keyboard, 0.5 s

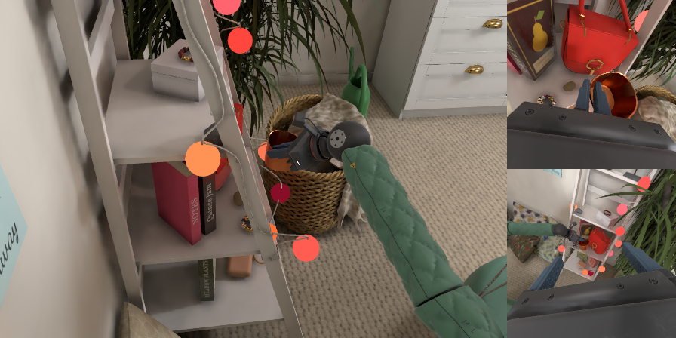R 485 253 1030, -85 37 -37, -51 -44 74, 110. L 77 630 817, -68 54 50, 53 -11 84, 8. Camera 1261, 3 64 77, 100 -4 0

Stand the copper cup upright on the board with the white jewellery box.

L> a21 r114 s21 k1 q3 l1 x8
